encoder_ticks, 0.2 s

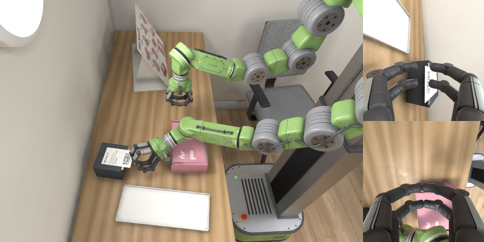R joints -5 2 56 55 121 147 -52, 544 -160 145, 0 0 -100, -100 5 0, 0, tips 18 -8 130, 18 5 130, -18 6 131, -18 -6 131. L joints -25 24 11 41 89 58 61, 729 100 77, 84 42 -34, 41 -8 91, 21, tips 18 19 130, 18 -18 129, -18 -18 129, -18 18 129. Torso joints 757. Base. Camera 619 592 976, -8 -61 -79, -100 6 5
1994,2070,2683,2668,3421,3718,1459,0,18,-8,130,18,5,130,-18,6,131,-18,-6,131,1764,2318,2177,2514,3059,2709,2744,21,18,19,130,18,-18,129,-18,-18,129,-18,18,129,757,0,0,2048

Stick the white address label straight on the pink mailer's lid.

1993,2068,2685,2669,3420,3720,1458,0,18,-7,130,18,3,128,-18,4,129,-18,-4,129,1770,2414,2120,2436,3032,2689,2800,21,18,19,131,18,-19,130,-18,-19,130,-18,19,130,757,0,0,2048
